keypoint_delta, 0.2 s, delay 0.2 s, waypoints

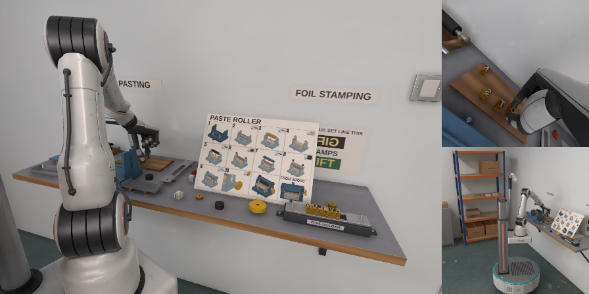R -334 401 1010, 13 99 3, 24 -6 97, 3, tips 22 48 176, 22 82 178, 9 62 92, -14 58 81, -31 59 73. Base. Camera 452, 1 33 95, 100 -2 0

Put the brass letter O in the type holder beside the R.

R548452481500500503499501495t501514496i502487495m500500499r499502500l500500500 B500500500
